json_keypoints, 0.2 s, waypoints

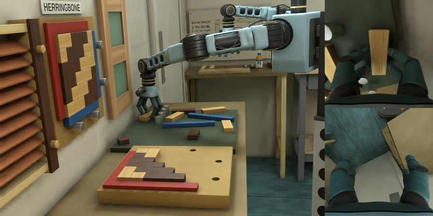R 493 -196 248, 0 0 -100, 0 100 0, 112, tips 19 -66 131, 19 66 131, -19 66 131, -19 -66 131. L 579 373 38, 3 1 -100, 99 13 3, 31, tips 18 24 131, 19 -24 131, -19 -24 131, -19 24 131. Base. Camera -513 1551 462, 63 -74 -24, -77 -64 -7
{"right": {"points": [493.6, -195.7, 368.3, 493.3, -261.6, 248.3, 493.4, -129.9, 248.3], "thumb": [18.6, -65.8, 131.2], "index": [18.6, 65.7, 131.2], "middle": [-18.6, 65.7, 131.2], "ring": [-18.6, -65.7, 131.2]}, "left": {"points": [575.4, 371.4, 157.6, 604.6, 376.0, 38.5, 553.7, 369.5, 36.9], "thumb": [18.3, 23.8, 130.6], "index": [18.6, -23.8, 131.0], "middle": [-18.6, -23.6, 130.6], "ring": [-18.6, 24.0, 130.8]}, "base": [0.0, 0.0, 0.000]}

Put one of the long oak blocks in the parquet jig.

{"right": {"points": [493.5, -195.7, 368.3, 493.3, -261.7, 248.4, 493.3, -130.0, 248.3]}, "left": {"points": [567.3, 373.9, 196.8, 589.2, 377.5, 77.5, 553.1, 372.9, 76.3], "thumb": [18.3, 15.7, 129.0], "index": [18.6, -11.1, 127.3], "middle": [-18.6, -11.7, 127.0], "ring": [-18.6, 11.1, 127.2]}}
